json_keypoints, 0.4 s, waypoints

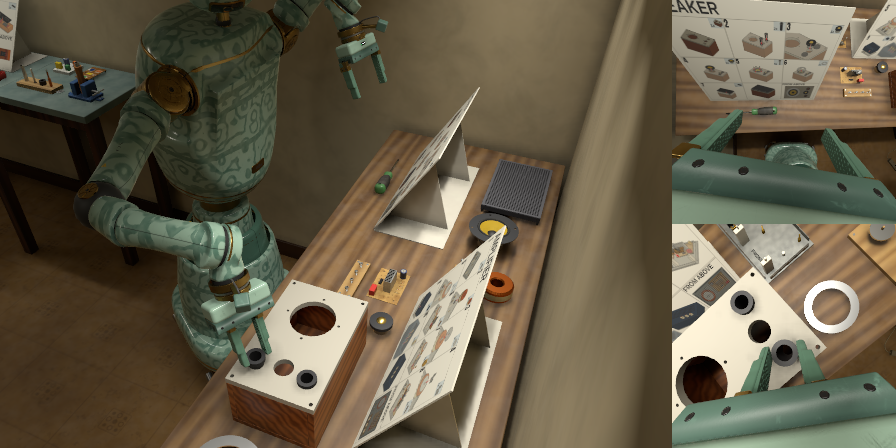R 545 -582 158, 38 -17 -91, -41 -91 0, 35. L 409 167 331, 42 -7 -90, -16 -99 0, 110. Base. Camera 972 -1092 963, -36 70 -62, 88 47 0
{"right": {"points": [499.0, -561.7, 267.4, 556.0, -557.2, 158.5, 533.8, -607.2, 158.5]}, "left": {"points": [358.4, 175.4, 439.0, 398.5, 102.8, 330.6, 419.9, 231.0, 330.7]}, "base": [0.0, 0.0, 0.000]}

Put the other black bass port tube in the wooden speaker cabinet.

{"right": {"points": [499.4, -562.6, 247.8, 553.5, -562.9, 138.6, 536.3, -601.5, 138.4]}, "left": {"points": [358.2, 175.4, 439.0, 398.4, 102.8, 330.6, 419.8, 231.1, 330.7]}, "base": [0.2, 0.6, -0.001]}
